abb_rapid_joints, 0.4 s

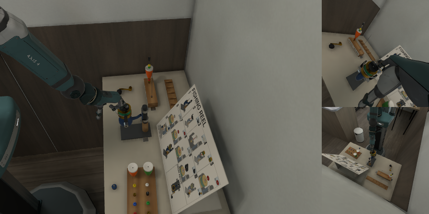R joints -21 21 136 -14 0, 469 176 205, 0 0 -100, 93 36 0, 73, tips 15 -12 123, 17 109 123, 7 44 74. Torso joints 737. Base. Camera 556 -442 973, 11 63 -77, 99 -12 4
MoveAbsJ [-21.4,20.9,135.9,-14.0,0.1], vmax, fine, tool0;
g_MoveTo 73.4;
Set_thumb [15.4,-12.1,123.1];
Set_index [17.0,108.6,122.7];
Set_middle [6.6,43.9,74.0];
Set_torso [737.0];
Set_base [0.0,0.0,0.0];

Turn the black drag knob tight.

MoveAbsJ [-24.0,19.5,139.2,-15.6,0.2], vmax, fine, tool0;
g_MoveTo 73.2;
Set_thumb [15.0,-12.4,123.1];
Set_index [14.2,108.6,122.3];
Set_middle [6.5,43.2,73.7];
Set_base [-0.1,0.0,0.0];
